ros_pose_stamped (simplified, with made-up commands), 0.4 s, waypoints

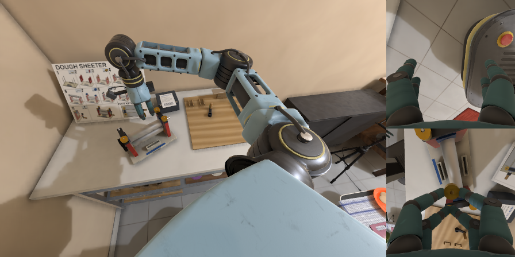R 491 -177 995, -1 -1 -100, 94 -33 -1, 18, tips 18 -15 130, 19 19 130, -19 3 130, -19 -6 130. L 93 290 374, 0 0 -100, 0 -100 0, 112, tips 19 66 131, 19 -66 131, -19 -66 131, -19 66 131. Base. Head -44 52. Camera 106 -53 1355, 44 -43 -78, -70 -72 0
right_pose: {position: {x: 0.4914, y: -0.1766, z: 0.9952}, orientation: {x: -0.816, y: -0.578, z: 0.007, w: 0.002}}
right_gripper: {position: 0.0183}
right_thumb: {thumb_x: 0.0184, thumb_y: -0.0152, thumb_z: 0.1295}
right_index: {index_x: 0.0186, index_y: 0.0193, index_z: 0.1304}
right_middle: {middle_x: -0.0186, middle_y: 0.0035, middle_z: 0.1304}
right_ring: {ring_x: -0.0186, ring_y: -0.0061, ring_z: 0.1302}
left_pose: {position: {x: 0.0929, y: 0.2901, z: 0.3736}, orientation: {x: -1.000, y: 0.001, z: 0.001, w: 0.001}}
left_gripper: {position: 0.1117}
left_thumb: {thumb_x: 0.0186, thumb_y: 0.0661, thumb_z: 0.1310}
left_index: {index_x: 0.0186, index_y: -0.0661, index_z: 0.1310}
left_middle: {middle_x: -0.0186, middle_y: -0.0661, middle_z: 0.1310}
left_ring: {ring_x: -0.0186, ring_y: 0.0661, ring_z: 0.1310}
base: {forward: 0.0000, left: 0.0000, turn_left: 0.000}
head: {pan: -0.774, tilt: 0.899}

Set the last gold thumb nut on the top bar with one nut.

right_pose: {position: {x: 0.5455, y: -0.0949, z: 0.9929}, orientation: {x: -0.760, y: -0.650, z: 0.000, w: 0.002}}
right_gripper: {position: 0.0035}
right_thumb: {thumb_x: 0.0184, thumb_y: 0.0049, thumb_z: 0.1204}
right_index: {index_x: 0.0186, index_y: -0.0147, index_z: 0.1117}
right_middle: {middle_x: -0.0186, middle_y: -0.0282, middle_z: 0.1061}
right_ring: {ring_x: -0.0186, ring_y: 0.0257, ring_z: 0.1071}
left_pose: {position: {x: 0.0927, y: 0.2902, z: 0.3735}, orientation: {x: -1.000, y: 0.001, z: 0.001, w: 0.001}}
base: {forward: 0.0000, left: -0.0001, turn_left: 0.000}
